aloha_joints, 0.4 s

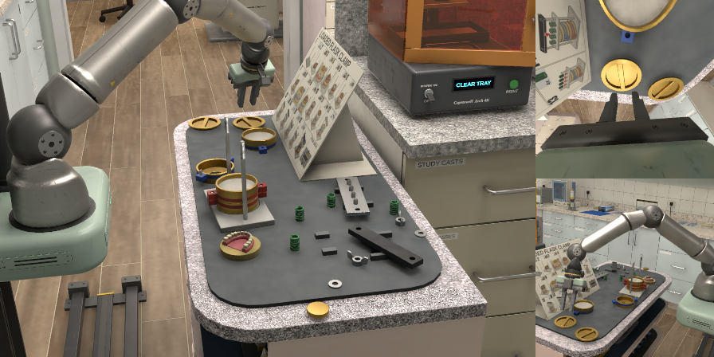R joints -30 53 22 71 6 48 112, 491 522 78, -12 39 -91, -96 -28 0, 25. Torso joints 481. Base. Camera 283 -1300 741, 13 89 -44, 99 -15 -3
[-0.527, 0.924, 0.380, 1.236, 0.106, 0.830, 1.952, 0.23, 0.481, 0.000, 0.000, 0.000]

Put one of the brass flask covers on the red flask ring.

[-0.525, 0.990, 0.381, 1.211, 0.099, 0.809, 1.900, 0.23, 0.481, 0.000, 0.000, 0.000]
